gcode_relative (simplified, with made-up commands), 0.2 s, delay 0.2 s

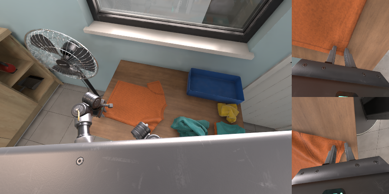R 241 13 15, 1 0 -100, -96 30 -1, 26. L 427 277 15, 0 0 -100, -96 29 0, 25. Base. Camera 115 -4 800, 48 -3 -88, -6 -100 0

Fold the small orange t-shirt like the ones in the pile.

T1 G91 G1 X0.0 Y-0.4 Z-1.1
T2 G91 G1 X0.7 Y-0.1 Z-0.8 A0.0 B0.0 C0.0 S25.0
